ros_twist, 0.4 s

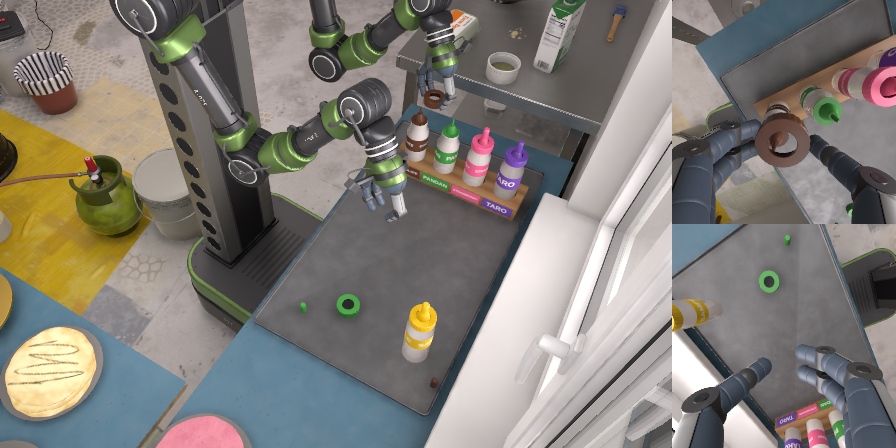R 539 -153 260, 0 1 -100, -95 32 0, 24, tips 0 -21 145, 12 20 146, -12 20 147. L 443 227 240, 0 0 -100, 89 -45 0, 44, tips 0 31 145, 12 -30 146, -12 -30 146. Base. Camera 885 -777 1137, -36 49 -79, 81 59 -1

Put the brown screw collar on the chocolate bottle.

right_twist: {linear: {x: -0.086, y: -0.231, z: 0.006}, angular: {x: 0.01, y: 0.01, z: -0.42}}
right_gripper: {position: 0.024}
right_thumb: {thumb_x: 0.000, thumb_y: 0.000, thumb_z: 0.000}
right_index: {index_x: 0.000, index_y: 0.000, index_z: 0.000}
right_middle: {middle_x: 0.000, middle_y: 0.000, middle_z: 0.000}
left_twist: {linear: {x: -0.023, y: -0.024, z: -0.009}, angular: {x: 0.00, y: -0.01, z: -0.07}}
left_gripper: {position: 0.029}
left_thumb: {thumb_x: 0.000, thumb_y: 0.000, thumb_z: 0.000}
left_index: {index_x: 0.000, index_y: 0.000, index_z: 0.000}
left_middle: {middle_x: 0.000, middle_y: 0.000, middle_z: 0.000}
cmd_vel: {linear: {x: 0.000, y: 0.000}, angular: {z: 0.000}}
